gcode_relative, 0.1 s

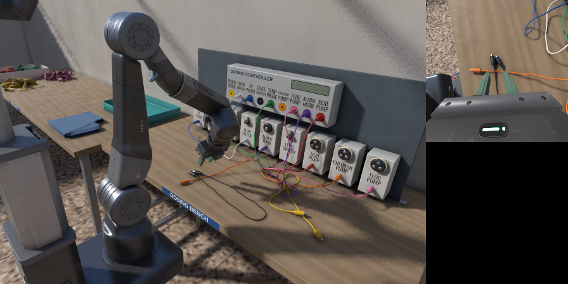R 409 31 98, 12 54 -83, 98 -17 4, 30. Base. Camera -241 -637 615, 65 63 -43, 70 -71 1

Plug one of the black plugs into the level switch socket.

G91 G1 X0.5 Y9.0 Z-10.8 A0.4 B0.7 C1.9 S30.0
